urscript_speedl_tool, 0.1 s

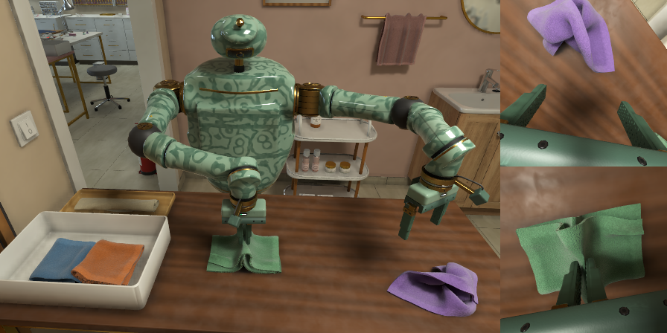R -16 623 658, 1 100 0, -100 1 1, 9. L 402 516 589, 0 100 0, -89 0 -46, 100. Base. Camera 686, 0 51 86, 100 0 0

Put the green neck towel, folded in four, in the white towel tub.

speedl(in_tool([0.007, -0.002, -0.143, 0.00, 0.00, 0.00]), a=5) # right
rq_move(241) # right
speedl(in_tool([0.000, 0.000, 0.000, 0.00, 0.00, 0.00]), a=5) # left
rq_move(22) # left
set_base([0.000, 0.000, 0.00])
